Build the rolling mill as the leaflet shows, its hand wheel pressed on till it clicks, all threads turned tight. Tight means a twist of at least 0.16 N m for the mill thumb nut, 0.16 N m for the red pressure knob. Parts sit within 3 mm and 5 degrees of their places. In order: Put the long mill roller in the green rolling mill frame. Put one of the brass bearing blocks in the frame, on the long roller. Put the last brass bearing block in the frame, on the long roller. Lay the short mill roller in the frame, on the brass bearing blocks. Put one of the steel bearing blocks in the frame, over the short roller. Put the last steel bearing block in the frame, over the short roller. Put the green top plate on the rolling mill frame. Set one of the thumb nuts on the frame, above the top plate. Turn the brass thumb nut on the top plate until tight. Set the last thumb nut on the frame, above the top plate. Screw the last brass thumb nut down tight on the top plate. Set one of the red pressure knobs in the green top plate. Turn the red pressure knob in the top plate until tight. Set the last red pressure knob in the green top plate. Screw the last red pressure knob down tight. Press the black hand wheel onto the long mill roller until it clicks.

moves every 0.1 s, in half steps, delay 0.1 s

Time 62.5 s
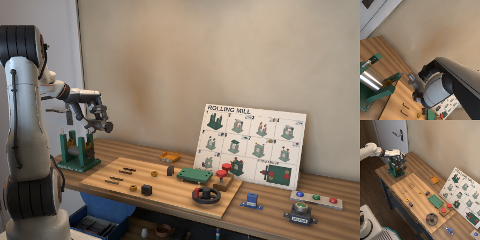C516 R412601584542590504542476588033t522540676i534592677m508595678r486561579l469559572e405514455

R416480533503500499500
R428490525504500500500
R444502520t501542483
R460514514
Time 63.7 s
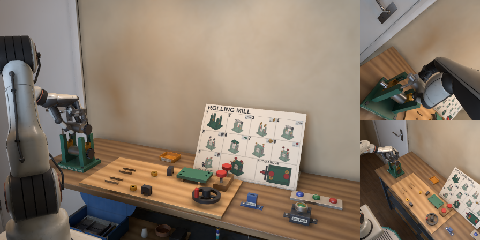C516 R389608593543590506541474587033t521540676i534592677m508596678r486561579l469559572e394520470

hold
R502492496
R502492496501500498500
R499494497497498492500
R496498498494498486500
R498504499492498485500
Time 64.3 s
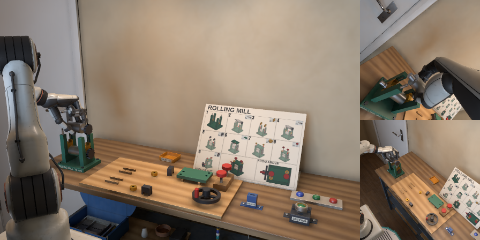C516 R390608593545589506540474588033t521540676i534592677m508596678r486561579l469559572e394521471

R499508497494496486500t501542483
R499508497497498492500
R499506497
R501504498500500500500
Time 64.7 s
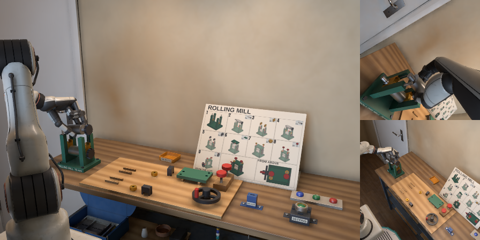C516 R390611594554584503536474590033t521540676i534592677m508596678r486561579l469559572e391523475

R500502496
R496500498
R494496499
R496496498502500505500
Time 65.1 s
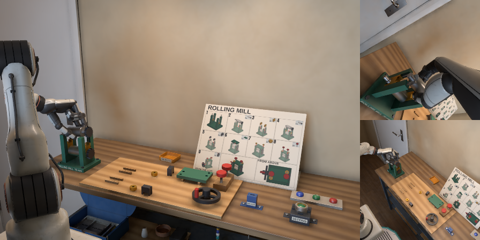C516 R389613594554584503536474590033t521540676i534592677m508596678r486561579l469559572e391524475

R500496496504500511500
R502496496506500512500
R502498496506500510500
R502496496504500506500
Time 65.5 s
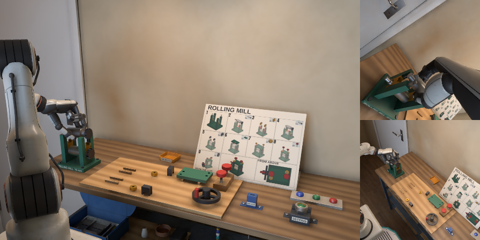C516 R389614594549587504538474589033t520540676i533592677m508596678r486561579l469559572e392523474

hold
Rt500543483i498480494
hold
hold
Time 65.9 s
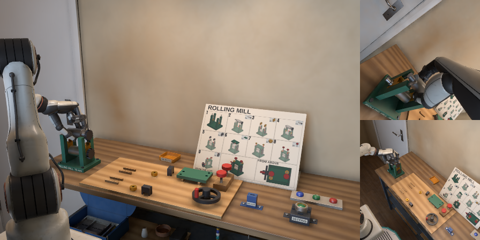C516 R389615594546588506539474589033t520540676i534592677m508596678r486561579l469559572e393522473

hold
R502500496
R502510496502500501500
R502522496
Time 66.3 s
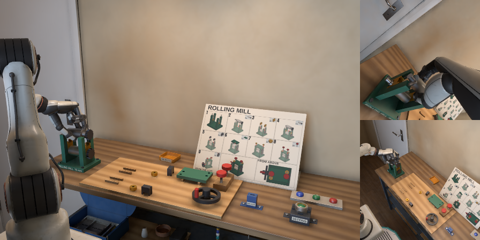C516 R389615594546588506539474589032t519540676i535591678m509596678r486561579l469559572e393522474

R502528496
R502524496t503542484
R502516496
R503510495
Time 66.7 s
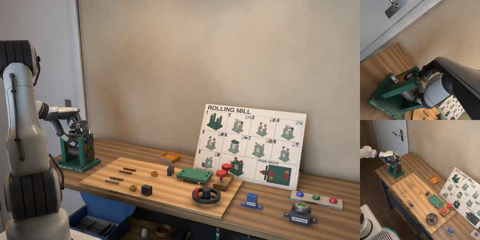C516 R389622594546589506539474588032t519540676i535591678m509596678r486561579l469559572e392523476

R503512495t502533488i497486495m500484494
R502506496t500511497i499495498m500494498
Rt499500500i500501500m500501500
R502500496499500502500t499499500m500501500
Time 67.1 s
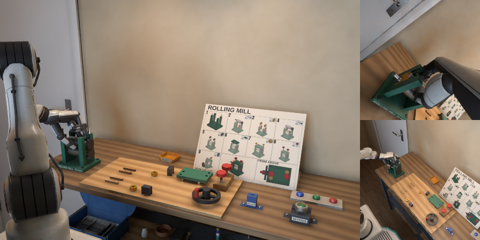C516 R389625594546589507539473588033t520540676i534592678m509596678r486561579l469559572e391524477

Rt499499500i500502500m500502500
Rt499498500i500502500m500502500
Rt500493500i500506500m500505500r500499502l500499502
Rt501491500i500511500m500509500
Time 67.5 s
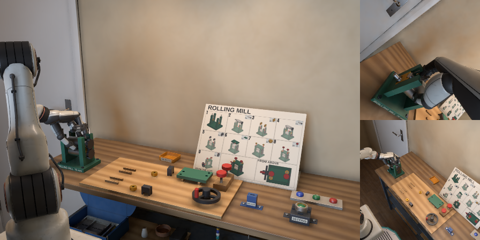C516 R390625594545589506539474588038t519538676i535594678m509599678r486561579l469559572e391524477

Rt502493500i499508500m500506500r500497509l501497507
Rt502497500m500501500r500498506l501498505
Rm500497500l502497505
Rr500500503l501498504
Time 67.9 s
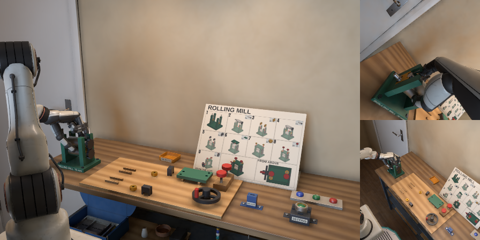C516 R390625594545589506539474588054t521529676i534604678m509606678r486558586l469556578e391524477

hold
Rr500500503
Rt500501500r500500503l500501502
R501494498t500502500i500498500m500497500r500499504l500501503
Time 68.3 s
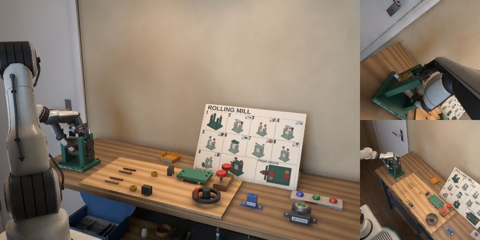C516 R390625594545589506539474588053t521529676i534604678m509603678r486558590l470554582e391524477

R501480498t500504500i500496500m500495500
R501462498t500504500i500496500m500495500
R502440496t500504500i500496500m500495500
R505426494t500499500i500496500m500496500
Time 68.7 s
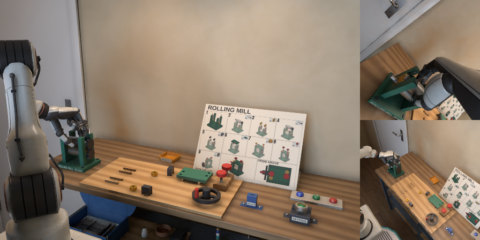C516 R389620594545589506539474588045t521533676i534600678m509598678r486557594l470555585e392523475

R519420485501500503500i500496500
R536428471502500505500t501509498i500496499m500496498r500500499l501501499
R560440449503498512500t500502500i500499500m501500500r499500500l501500500
R579452432504498520500t500503500m500501500
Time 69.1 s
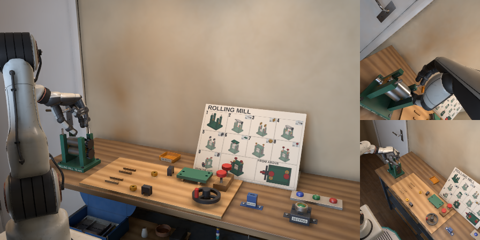C516 R395604589543590508539474588037t522536676i534595677m509594677r486557593l470556584e397518466

R593466423506498525500t500503500i500498500m500498500l500500499
R593478423508496526500t502521495i499490498m499490497r500501497l500501497
R597488418509496522500t500501500i499500500m500499500r500501500l500501500
R599496414507498519500t500510498i499495499m500496499r500501498l500500499
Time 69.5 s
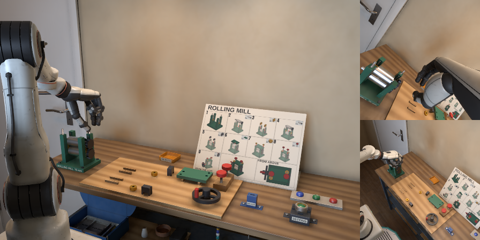C516 R414598573525596514541477588021t523548674i533590677m509589676r486557592l470556583e410511441

R600506413504498515500t499489503i501506501m500507502r500500502l500499502
R601512415501498512500t499493502
R594518421497500510500i501505501
R584520432495500506500
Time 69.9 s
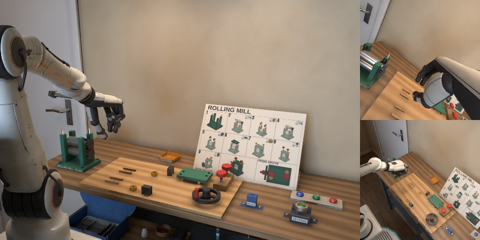C516 R435600555514598517541478589033t521540676i534594677m509594678r486557593l469555585e411513416

R573522440491500505500l501500500
R563522448490500506500
R558522453490500506500
R557526456490500506500
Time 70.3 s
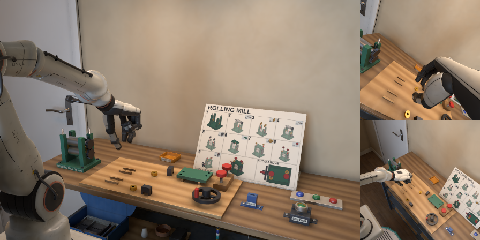C516 R449605542508599513542485590036t521538677i534595678m509595678r486557594l470555585e403516409

R554528457491498509500
R554532457492498512500
R557538456492498512500
R560544453494498513500
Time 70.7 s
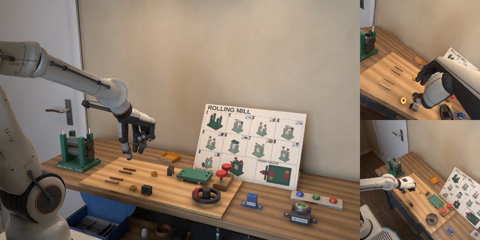C516 R461612532500600507542494591036t521538677i534595678m509595678r486557594l470555585e398515414

R554550457495500511500
R546556464497500507500
R530550474
R514538485498500499500
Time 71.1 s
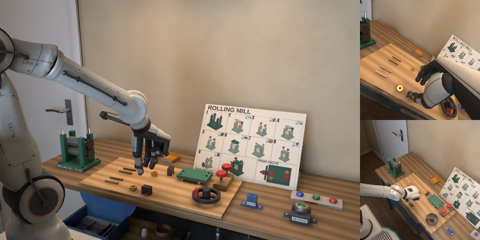C516 R471623524492600505541499591036t521538677i534595678m509595678r486557594l470555585e400513425

R503522493
hold
hold
hold
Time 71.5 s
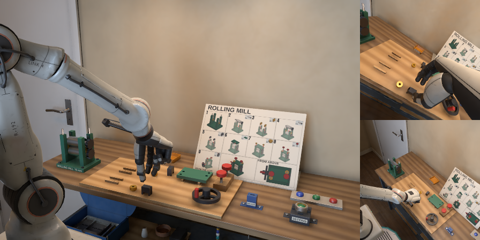C516 R472627522492600504541500591036t521538677i534595678m509595678r486557594l470555585e403512427

hold
hold
R501500503
hold
hold
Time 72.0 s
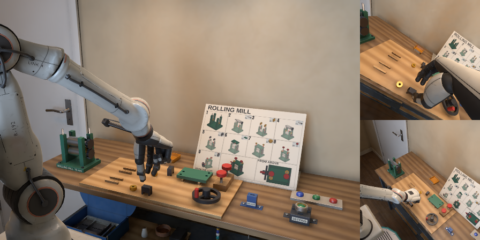C516 R472627522493600504541500591036t521538677i534595678m509595678r486557594l470555585e403512427

hold
R497516501
R497532501
R497546501499498502500
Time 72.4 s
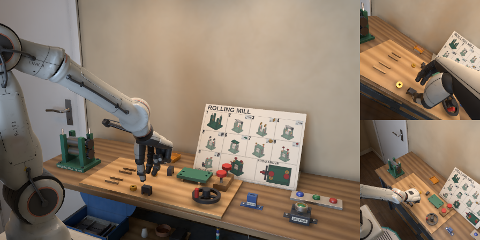C516 R472629523493600504541499591036t521538677i534595678m509595678r486557594l470555585e403512428

R500548500t500503500i500498500m500498500
R500540500t500505500i500496500m500495500
R499524497t500505500
R499510497i500496500
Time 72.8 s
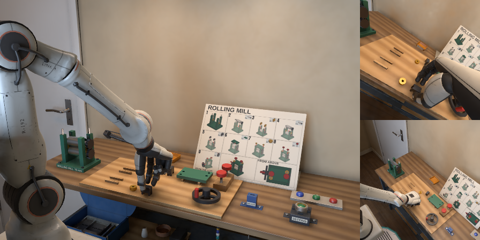C516 R472638523491600503540501591032t521540677i534593678m509593678r486557594l470555585e409511433

Rt501508498i499497499m500497499r500500499l500500499
Rt500501500i500499500m500499500r500500501l501500500
Rt501506498i500498499m500497499r500500499l500500499
R500500500t501514496i499493499m500493498r500501496l500501497
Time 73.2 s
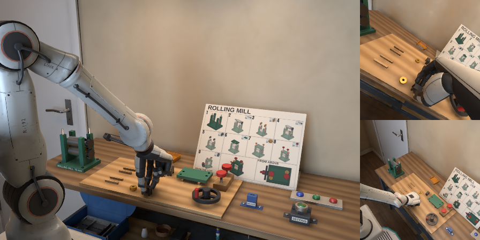C516 R472640523492600503540500591022t522546676i533589677m509589677r486557593l470555584e410511434

Rt503528490i498487496m500487495r500500496l501500496
Rt503530489i498485496m499486494r500500496l501501496
Rt503529489i498485495m499485494r500500496l501501496
Rr500501496
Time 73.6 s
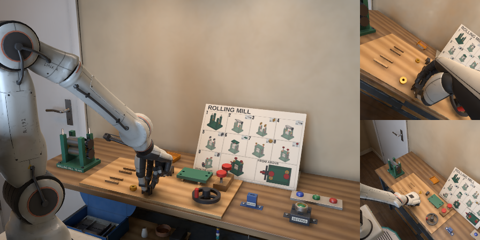C516 R472640523492600503540500591013t522552674i533587677m509586676r486557589l470556581e410511434

Rt503529488i498484494m499484493r500501496l501501497
Rr500501496l500501497
Rr500501496l500501497
R500496500
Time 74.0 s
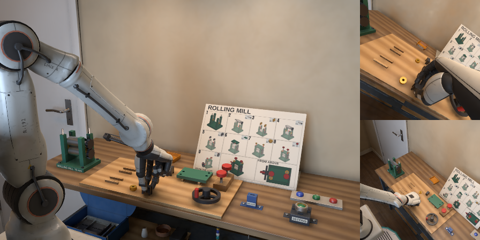C516 R472640523492600503541500591013t522552675i534586677m508585677r486558585l470558577e410511434

R500484500i497485495r499501497l500501497
R499464502
R493442505501498498500
R484426515504492497500m500485493r500502498
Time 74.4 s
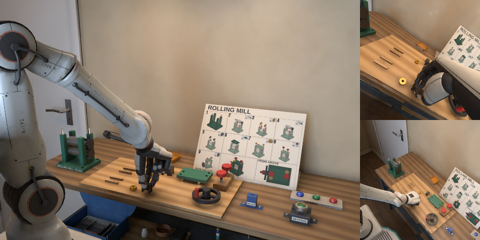C516 R472636523492600503541500591013t522552675i533586677m508585677r486559581l469559573e408511432

R461428535507478495500
R439436553509462491500
R421444567516450485500
R414452572522444482500
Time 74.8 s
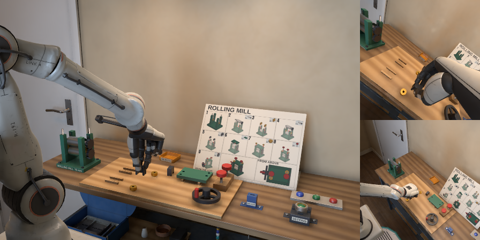C516 R464621530496600507525494597013t522552675i533586677m509585677r486561579l469559572e402512425

R411456575525440481500
R411456575523440484500
R412454577516440490500
R413454580508438493500
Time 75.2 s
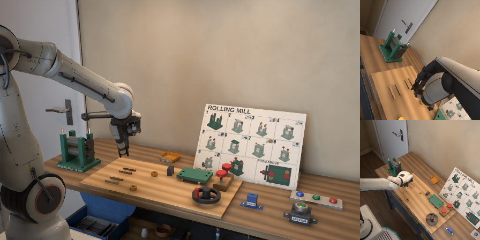C516 R445612547505597522480480596013t522552675i533586677m509585677r486561579l469559572e404512423

R413454585496436498500
R416456586486438502500
R427460578480444504500
R433464570477450507500
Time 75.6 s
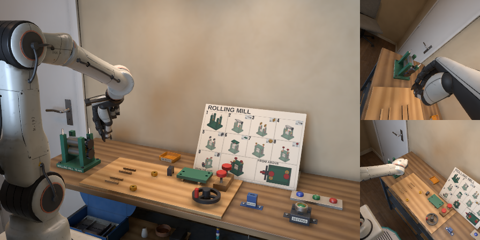C516 R426602565500598520438484577013t522552675i533586677m509585677r486561579l469559572e413511440

R438468564479456507500
R442470561481460507500
R445474558483462507500
R447486554488470507500t502529488i498484494
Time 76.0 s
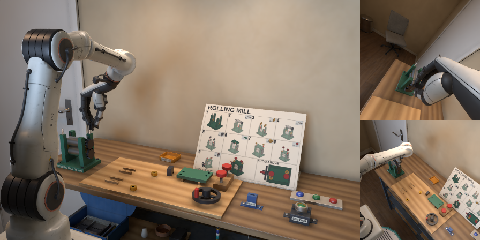C516 R412595579494600502416494553013t522552675i533586677m509585677r486561579l469559572e420517466

R451500547493480505500
R463516531498488504500
R480530515
R494538504
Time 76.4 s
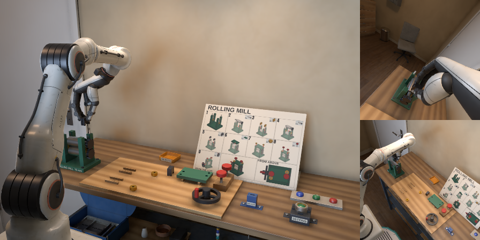C516 R401595589491599493408495538013t522552675i533586677m509585677r486561579l469559572e421526484

R501538498
R504530497
R504520497
R502510496
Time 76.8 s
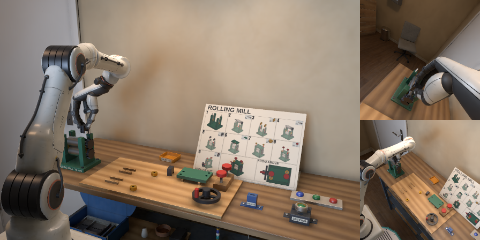C516 R400603590491599493408494538013t522552675i533586677m509585677r486561579l469559572e421527485

R502506496
hold
R501500498
hold
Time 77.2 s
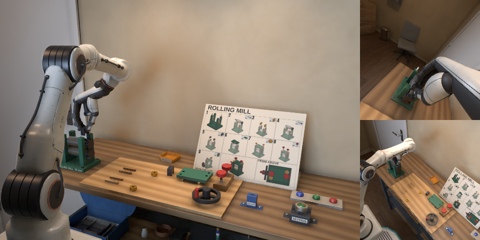C516 R401605590491599494408494538013t522552675i533586677m509585677r486561579l469559572e421527486

hold
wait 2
R502496496
R501494494
hold
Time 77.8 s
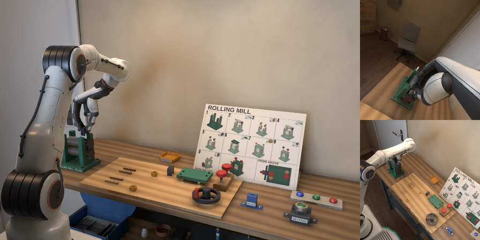C516 R401606590491599494408494538013t522552675i533586677m509585677r486561579l469559572e421527486

R503496495
hold
hold
R502500496
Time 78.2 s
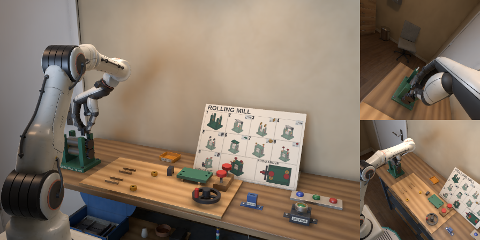C516 R401605589491599494408494538013t522552675i533586677m509585677r486561579l469559572e421527485

R505506494
R505508494501500498500
R502506496
R499504497
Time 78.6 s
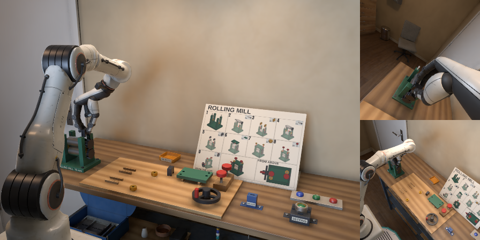C516 R401607589491599494408494538013t522552675i533586677m509585677r486561579l469559572e421527485

R501506498
R499502497
R498502499
R496502500
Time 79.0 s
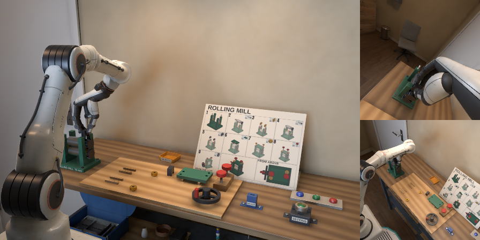C516 R401608589491599494408494538013t522552675i533586677m509585677r486561579l469559572e421527485

R498504499
R499504497
R503500495
R504498495
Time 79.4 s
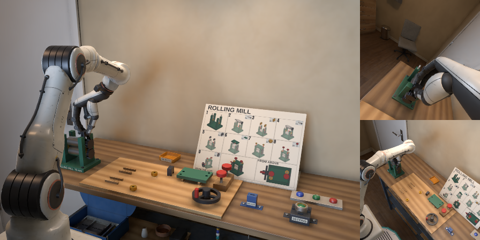C516 R400609589492599494408495538013t522552675i533586677m509585677r486561579l469559572e421527486

R504498497
hold
hold
R502506496
R501514498
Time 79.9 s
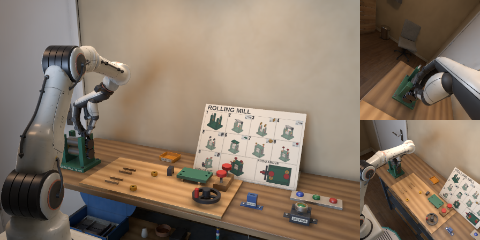C516 R401610589491599494408494538013t522552675i533586677m509585677r486561579l469559572e421527485

R503516499
R501512498t501522492i498488496m499489495
R502506496t500507498i499496499m500496499
Rt500499500i500501500m500501500
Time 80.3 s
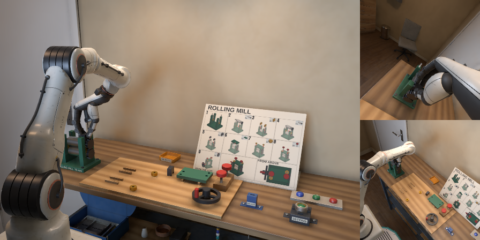C516 R401613589492599494408494538013t522552675i533586677m509585677r486561579l469559572e421528486

Rt500499500i500501500m500501500
Rt500499500i500502500m500502500
Rt500498500i500502500m500502500
Ri500502500
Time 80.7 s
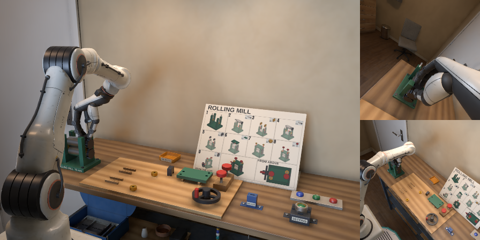C516 R401613589492599494408494538017t522550675i533588677m509588677r486561579l469559572e421528486

Ri500501500
Rt500496500m500501500r500498503l500499502
Rt500495501m500502500r500497509l501497508
Rt500495501i501501500r500499507l500499506
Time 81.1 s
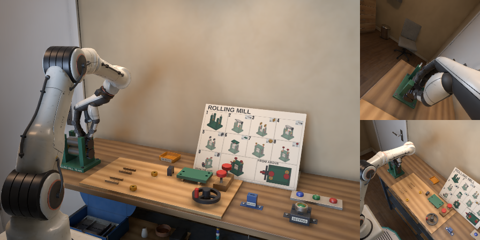C516 R401613589492599494408494538021t522547675i533590677m509589677r486560580l469559573e421528486

Rr500499504l500499503
Rt500498501i500501501r500500503l501498504
R501496498
R501482498r500500503l501498504
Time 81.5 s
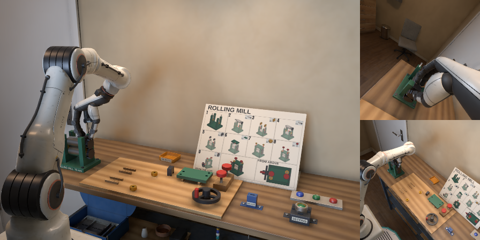C516 R401613589492599494408494538028t522542676i534591678m509591677r486558587l469556579e421528486

R502464496t500497500i500503500m500503501r500500503l501500502
R507440495t500496500i500504500m500504501r500500503l500501502
R520426492504498500500r500500503
R541438484512498497500m500502500r500499502
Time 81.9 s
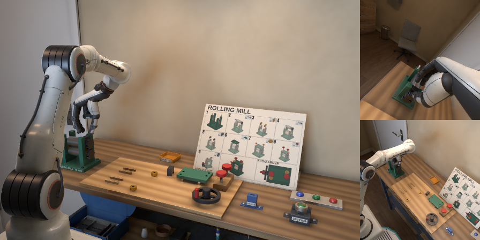C516 R401606589492599494408494538033t521539677i533593678m509593678r486558592l470555583e421527485

R562460477520498494500
R585490466533498491500
R602516458544498488500
R611530454545498484500
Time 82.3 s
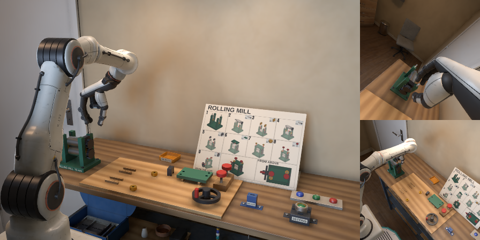C516 R414598586496599510407492536036t521538677i533595678m509595678r486557594l469555584e422521473

R615534455540498481500
R617536459527498482500
R618534463510498485500
R615532469492498489500
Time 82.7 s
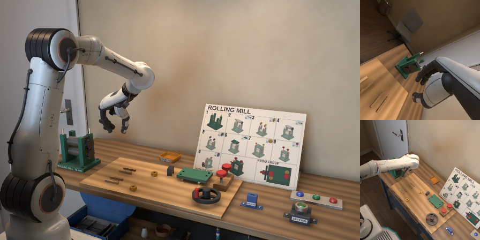C516 R440604578507592539406493532036t521538677i533595678m509595678r486557594l469555584e424515459

R618532472478496494500
R621532474469496500500
R622532477462496506500
R616536476465498508500
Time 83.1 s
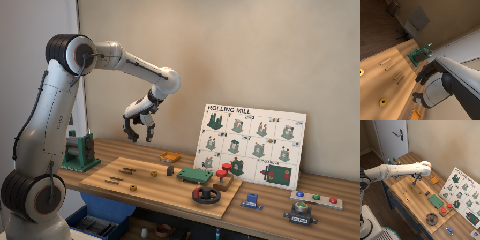C516 R466612571509595529404500529036t521538677i533595678m509595678r486557594l469555584e435520467

R604540477472498507500
R584542478482498505500
R559544484
R531540491496500498500
